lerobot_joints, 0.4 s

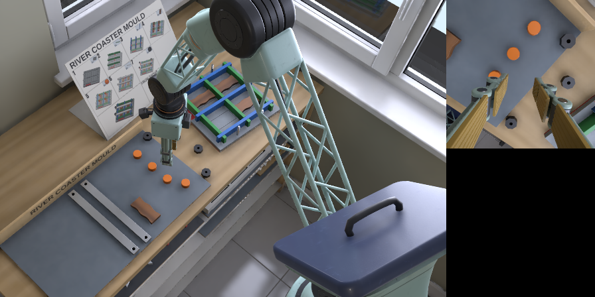R joints 8 38 118 -3 24 -37, 698 -102 888, 1 -2 -100, 52 -85 2, 50. Torso joints 121. Camera 72 567 2289, 30 -47 -83, -76 -65 9
{"j1.pos": 8.2, "j2.pos": 37.8, "j3.pos": 117.6, "j4.pos": -2.5, "j5.pos": 23.8, "j6.pos": -37.4, "grip.pos": 28, "t1.pos": 121.1}

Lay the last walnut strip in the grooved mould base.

{"j1.pos": 0.3, "j2.pos": 36.1, "j3.pos": 122.6, "j4.pos": 0.0, "j5.pos": 21.3, "j6.pos": -14.7, "grip.pos": 28, "t1.pos": 121.1}
